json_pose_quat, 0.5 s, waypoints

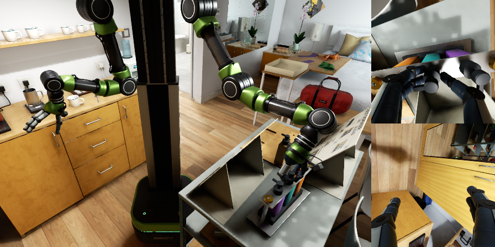R 302 -481 198, 45 -45 -77, 74 -29 61, 126, tips 0 -75 146, 12 74 147, -12 74 147. L 571 535 158, 0 1 -100, 39 -92 -1, 25, tips 0 21 145, 12 -21 146, -12 -21 146. Base. Camera 1130 156 744, -85 1 -53, 1 100 0
{"right": {"position": [0.302, -0.481, 0.198], "rotation": [0.331, 0.800, 0.494, 0.079], "gripper": 0.126, "thumb": [0.000, -0.075, 0.146], "index": [0.012, 0.074, 0.147], "middle": [-0.012, 0.074, 0.147]}, "left": {"position": [0.571, 0.535, 0.158], "rotation": [0.007, -0.979, -0.202, 0.001], "gripper": 0.025, "thumb": [0.000, 0.021, 0.145], "index": [0.012, -0.021, 0.146], "middle": [-0.012, -0.021, 0.146]}, "base": [0.000, 0.000, 0.000]}

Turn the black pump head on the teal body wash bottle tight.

{"right": {"rotation": [0.330, 0.800, 0.494, 0.079]}, "left": {"position": [0.572, 0.535, 0.158], "rotation": [0.001, -0.810, -0.586, 0.004], "gripper": 0.035, "thumb": [0.000, 0.027, 0.145], "index": [0.012, -0.025, 0.146], "middle": [-0.012, -0.025, 0.146]}}
